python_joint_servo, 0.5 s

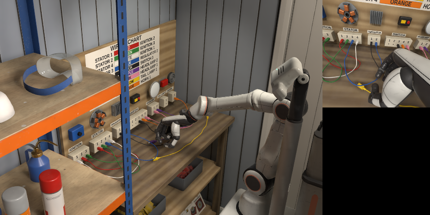R joints 12 -18 132 30 35 -23, 537 26 56, 12 44 -89, 96 -29 -1, 6, tips 24 47 155, 25 87 157, 9 61 105, -14 57 94, -30 56 85. Torso joints 276. Base. Camera -291 1284 1011, 50 -74 -45, -83 -56 1
arm.servo_j([0.212, -0.307, 2.307, 0.519, 0.615, -0.398])
arm.gripper.move(0.006)
arm.move_thumb(0.024, 0.047, 0.155)
arm.move_index(0.025, 0.087, 0.157)
arm.move_middle(0.009, 0.061, 0.105)
arm.move_ring(-0.014, 0.057, 0.094)
arm.move_little(-0.030, 0.056, 0.085)
torso.move(0.276)
base.move(0.000, 0.000, 0.000)

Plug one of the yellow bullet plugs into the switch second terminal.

arm.servo_j([0.204, -0.281, 2.372, 0.730, 0.603, -0.666])
arm.move_middle(0.009, 0.062, 0.106)
arm.move_ring(-0.014, 0.057, 0.093)
